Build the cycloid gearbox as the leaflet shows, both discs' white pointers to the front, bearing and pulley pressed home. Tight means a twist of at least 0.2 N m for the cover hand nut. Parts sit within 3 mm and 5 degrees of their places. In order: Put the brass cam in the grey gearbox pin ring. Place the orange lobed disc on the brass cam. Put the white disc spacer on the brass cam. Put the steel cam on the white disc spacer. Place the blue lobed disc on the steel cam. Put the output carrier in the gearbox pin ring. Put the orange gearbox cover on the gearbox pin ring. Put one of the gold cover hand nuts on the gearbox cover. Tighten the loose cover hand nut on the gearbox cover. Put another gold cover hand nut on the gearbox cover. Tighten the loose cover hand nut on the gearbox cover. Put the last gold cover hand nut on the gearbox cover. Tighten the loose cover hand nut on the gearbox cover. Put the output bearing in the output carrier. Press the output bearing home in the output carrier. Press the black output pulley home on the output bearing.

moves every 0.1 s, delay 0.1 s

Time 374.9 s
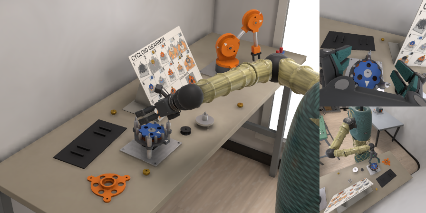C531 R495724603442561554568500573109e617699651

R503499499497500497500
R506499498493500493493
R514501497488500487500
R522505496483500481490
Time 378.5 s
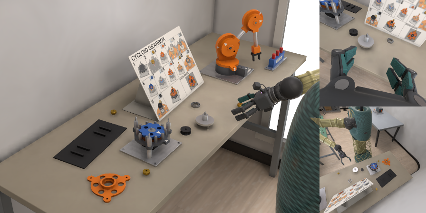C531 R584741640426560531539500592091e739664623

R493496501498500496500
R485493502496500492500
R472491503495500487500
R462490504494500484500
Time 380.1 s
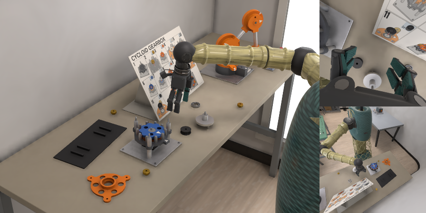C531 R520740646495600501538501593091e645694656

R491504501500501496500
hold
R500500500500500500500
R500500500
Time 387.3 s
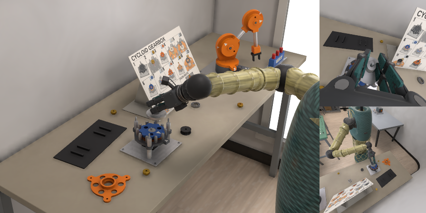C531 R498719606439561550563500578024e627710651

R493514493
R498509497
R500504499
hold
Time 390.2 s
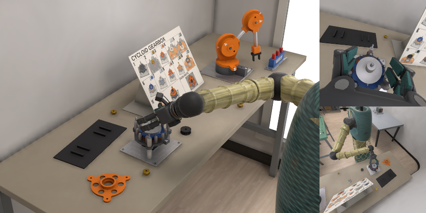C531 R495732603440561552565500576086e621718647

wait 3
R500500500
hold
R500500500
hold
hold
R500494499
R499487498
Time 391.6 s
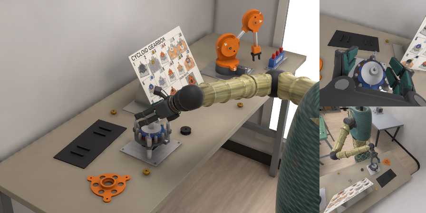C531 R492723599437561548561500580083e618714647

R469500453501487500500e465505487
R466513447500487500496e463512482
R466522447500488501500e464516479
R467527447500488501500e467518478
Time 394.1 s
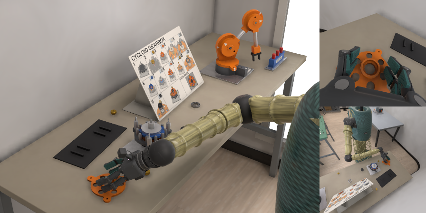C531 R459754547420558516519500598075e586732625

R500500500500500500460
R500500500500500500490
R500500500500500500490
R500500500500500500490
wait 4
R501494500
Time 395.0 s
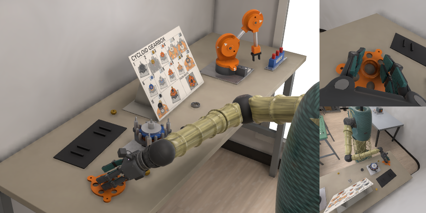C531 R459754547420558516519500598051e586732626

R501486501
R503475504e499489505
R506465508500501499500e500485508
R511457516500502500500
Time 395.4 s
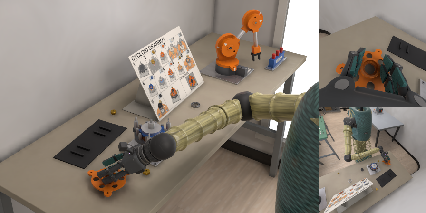C531 R460746548420558516519500598051e586729627

R515454523500502500500
R520456532500502500500
R525462539500503500500e529478525
R528469544500503500500e538481526
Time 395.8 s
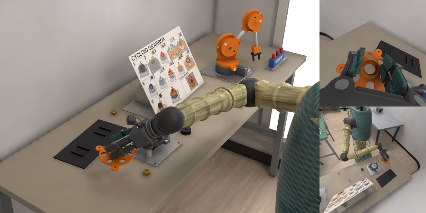C531 R468727560421558518523500597051e591718635

R530476547500503500500e545483526
R532483550500503500500e551485524
R533490551500503500500e556489522
R532498549500503500500e555490518
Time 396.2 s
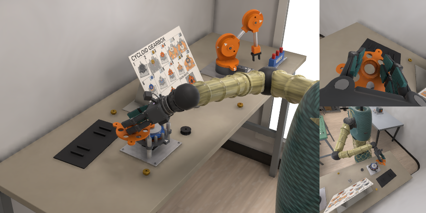C531 R481718581421558522527500596051e610711646

R529504546500503500500e553493514
R523508537500502500500e545496509
R517511528500502500500e534498505
R511511517e522501502
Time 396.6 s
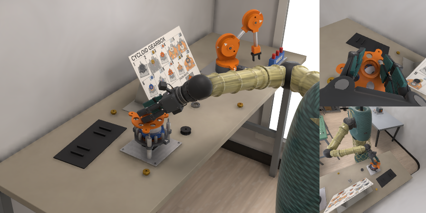C531 R493720599422558524530501595051e633708652

R506509509501501499500
R502504503
R500501500
hold
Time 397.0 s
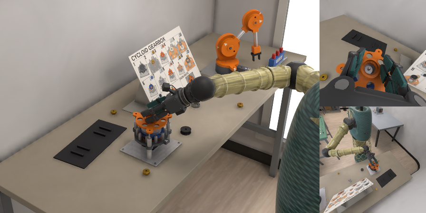C531 R495723603423558526531500595051e639708653

R499500499
hold
R499501499
R500502499
R500504499
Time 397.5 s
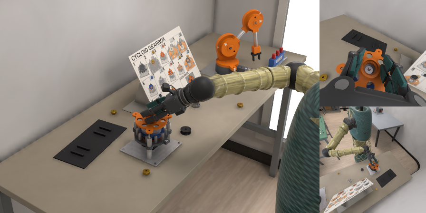C531 R495724603423558526531500595051e638708653

R500506499499500501500
R499506499
R500504499500500500500
R500502499
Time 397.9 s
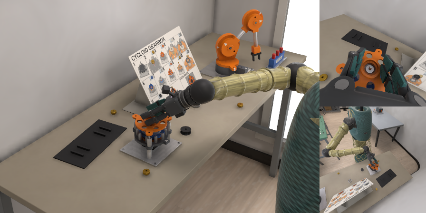C531 R495726603422558525531501595051e639709653

hold
hold
hold
R499503500
R499507499
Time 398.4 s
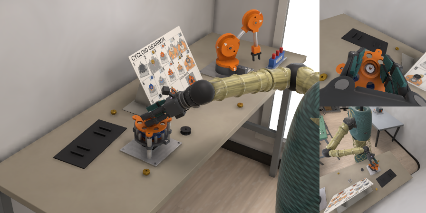C531 R495727603423558525531500595051e639710653

R500508499
R500507500
R499504500
R500501499500500500528
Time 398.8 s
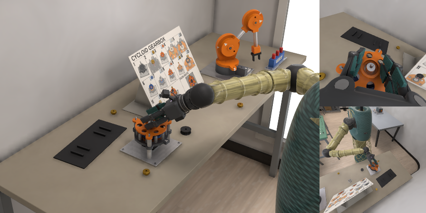C531 R495730603423558525531500595051e639711652

hold
hold
hold
hold
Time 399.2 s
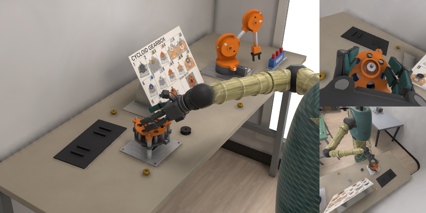C531 R495730603423558525531500595080e639711652

hold
R499494499
R499486496500499500495e497497501
R499477487500498500500e489494500
R498472477500497500484e483490501
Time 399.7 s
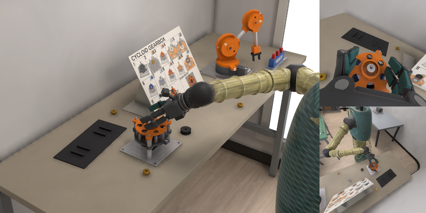C531 R494727602422558525531500595077e639710652

R496474462500495499500e474493499
R495482449500494499485e465499495
R495500444500494500500e464508491
R495518446500494500496e468518488
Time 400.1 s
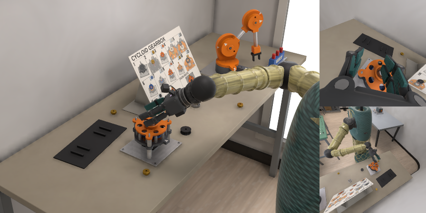C531 R493717587421558519524500597050e628708652

R495537455500495500500e477527486
R496549464500496500500e487532486
R498553475500496500500e498532487
R499548485e505528490
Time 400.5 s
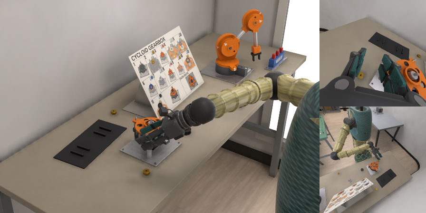C531 R491731567420558514517500599046e617718646

R500536494e507519494
R500524498e506512496
R501512499e504506498
Re502502500
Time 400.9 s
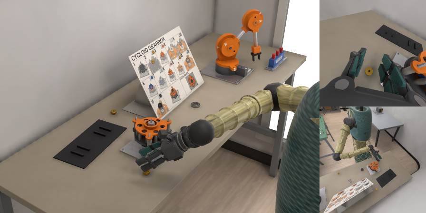C531 R491748563420558512515500599046e619727642

hold
hold
R499502500
R500506501
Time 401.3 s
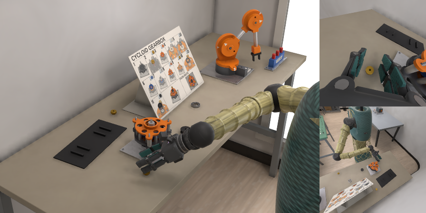C531 R491749562420558512515500599046e619728642

R500511501
R500514501
R500513501
R500509500
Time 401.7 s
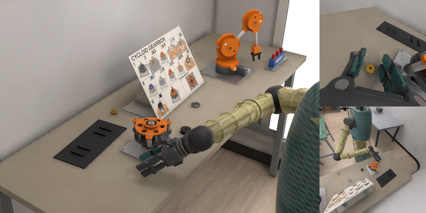C531 R491753563420558512515500599046e621730642

hold
hold
R500500499500500500460
R500500500500500500460
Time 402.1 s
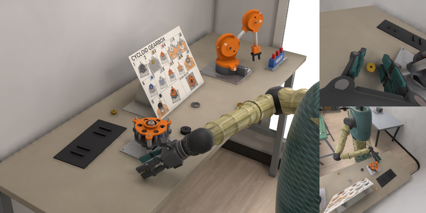C531 R491755563420558512515500599046e621731641

R500500500500500500460
R500499500500500500470
hold
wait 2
R500494500
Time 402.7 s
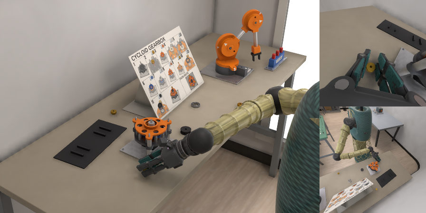C531 R491755563420558512515500599024e621730641

R500485500e497495502
R499473502e495488505
R499464505e494480508
R497454512500499499500e496472511
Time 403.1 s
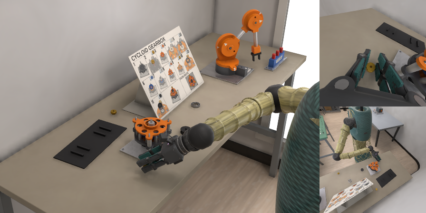C531 R491749563420558512515500599024e620728642

R495448519e499467513
R493449528e505466514
R491456537
R490467546
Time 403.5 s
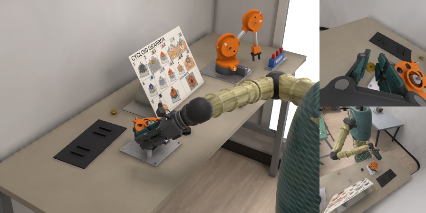C531 R489728572420559511514500599024e620714648

R488478552500499501500
R487491555e524486508
R488502555e522494505
R489509549500499500500e519499503
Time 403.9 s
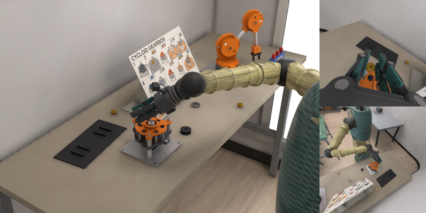C531 R484718594420559510513500599024e629704653

R492513538
R495514525
R497511515
R498506507
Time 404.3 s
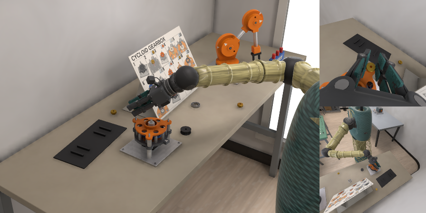C531 R480723611420559509512501599024e635704654

hold
R500500498
R500500498
hold
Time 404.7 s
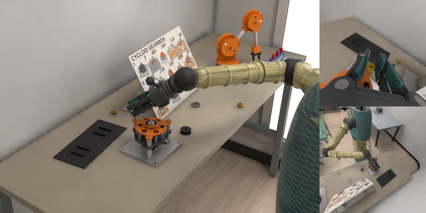C531 R479724613420559509512501599024e635704654

hold
R500501500
R500502499
R500504499
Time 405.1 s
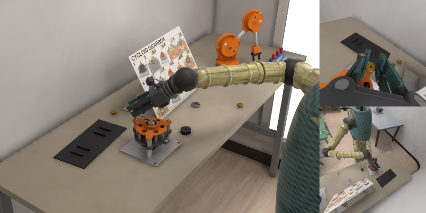C531 R479725613420559510512500599024e635704654

R500506499
R500506500
R500504500
R500503499
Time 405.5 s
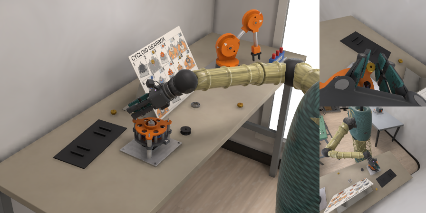C531 R480727613420559510512500599024e636705653

hold
R500499499500500501500
hold
hold
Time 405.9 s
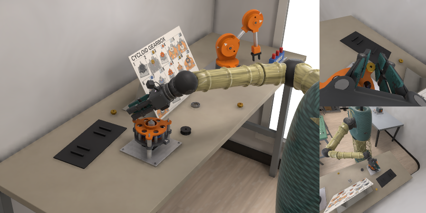C531 R480728613419558510512500599024e636705653

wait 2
R500501499
R500502499
R499503499
hold
R500501499
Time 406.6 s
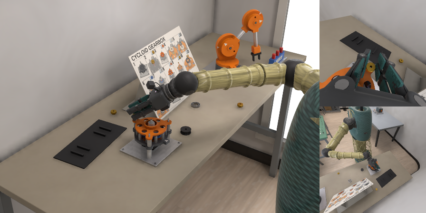C531 R480728613419558510512500599024e636706653

R500501499500500500514
hold
hold
hold
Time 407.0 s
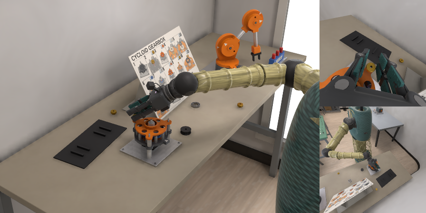C531 R480729613419558510512500599038e636706653

R500499500500500499500
R500497500500500497500
R499494500499500493500
R500492499498500484503e478480502
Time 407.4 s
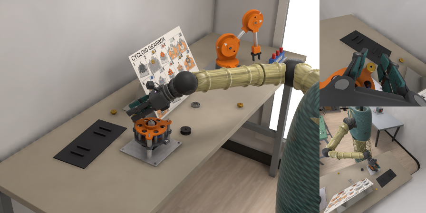C531 R480728613420560510512500599038e635705653

R501493500498499474500e465471501
R501494500500495465500e449462497
R502495499501489459496e439458492
R502496498503479459500e438463487
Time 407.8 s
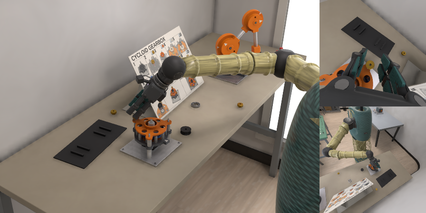C531 R480726613446584507509498600041e622693653

R502497498504470465496e444473484
R500498498504461474500
R500501499503456483500
R500503500502459491500e483496493
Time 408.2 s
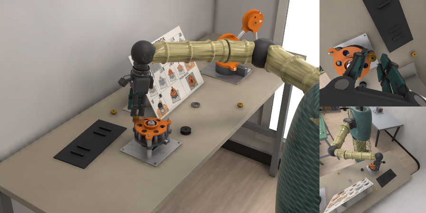C531 R481725613492600500464497593037e600681648

R499504500501465497500
R500505500501474499500
R500504500501483500500
R500502499500492500500
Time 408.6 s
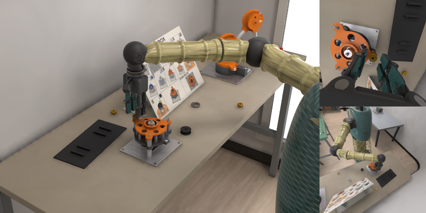C531 R481727613500600500422500562037e595680646

hold
R500500500500500500500
hold
hold
R497503496
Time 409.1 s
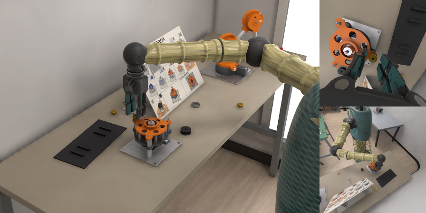C531 R481728613500600500417500556037e595680646

R494507491
R491509488500500499500
R492508489500500499494
R498505492
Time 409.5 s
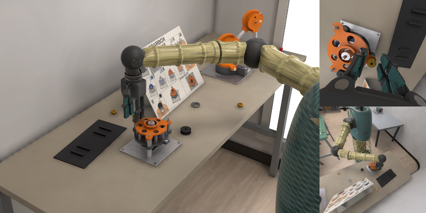C531 R478730610500600500417500556037e592681645

R506501497e505505502
R517499515e520504509
R524500531e529501513
R515499528
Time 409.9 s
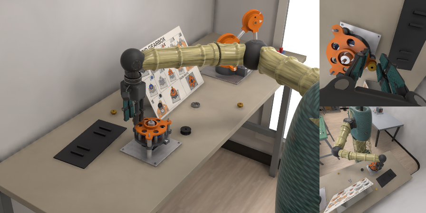C531 R480732610500600500417500556032e595682645

R497499513
R480500487
R475501469
R485500472
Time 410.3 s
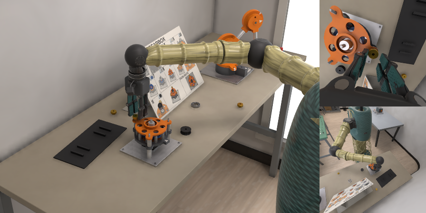C531 R481731615501600499417501556033e596682646

R502500487e501504500
R519500512e520505509
R525500531
R515500528
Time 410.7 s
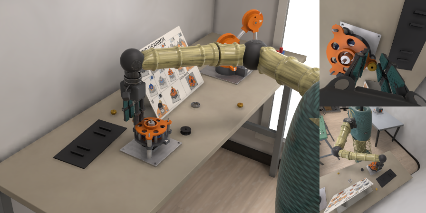C531 R480732611501600500417500556032e594682645

R497500512
R480499487
R475500469
R485500473e484503492
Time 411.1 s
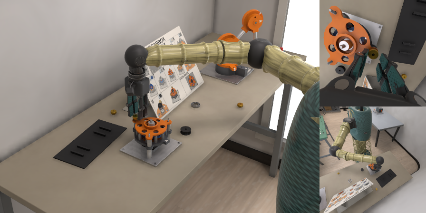C531 R481732615501600499417501556033e596682646

R502500488
R519500512
R525499530
R514499527
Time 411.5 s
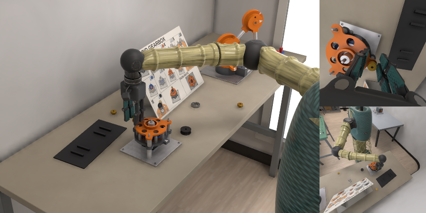C531 R480732611501600500417500556032e594682645

R497499512
R480500486e480501491
R475501469e473505487
R486500473e484503492
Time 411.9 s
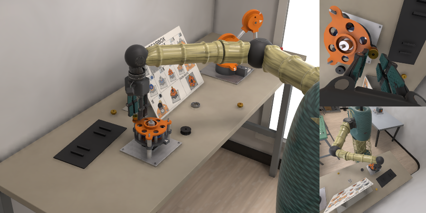C531 R481732615501600499417501556032e596682646

R502500488
R518500511
R525500530
R515500528
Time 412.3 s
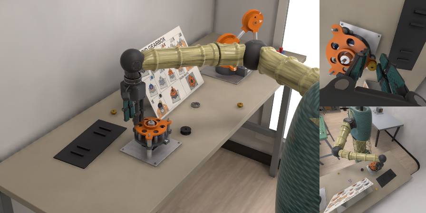C531 R480732611501600500417500556032e594682645

R497500512
R480500486e480501491
R474500469e473503487
R485500473
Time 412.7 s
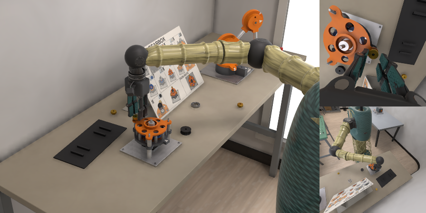C531 R481732615501600499417501556033e596682646

R503500488
R519500512
R525499530
R514499527
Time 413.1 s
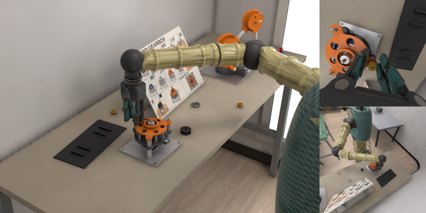C531 R480732611500600500417500556032e595682645

R497499512e498502499
R480500487e480502491
R474501469e470502486
R485500472
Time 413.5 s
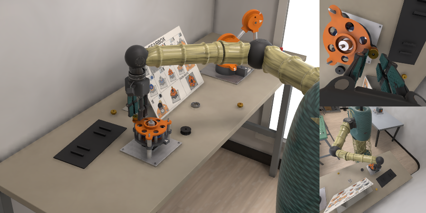C531 R481732615501600499417501556032e596682646

R502500487
R519500512
R525499530
R514499527
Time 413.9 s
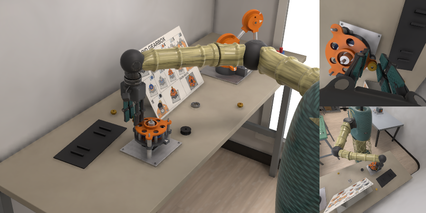C531 R480732611501600500417500556032e594682645

R497499512
R480500487e480502491
R474500470e470504486
R482500475
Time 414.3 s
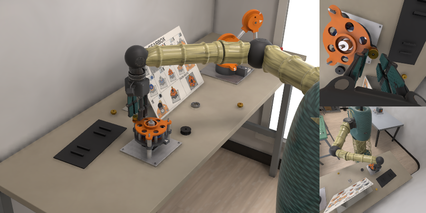C531 R481732615501600499417501556033e596682646

R495500488
R500500495
R501500498
hold
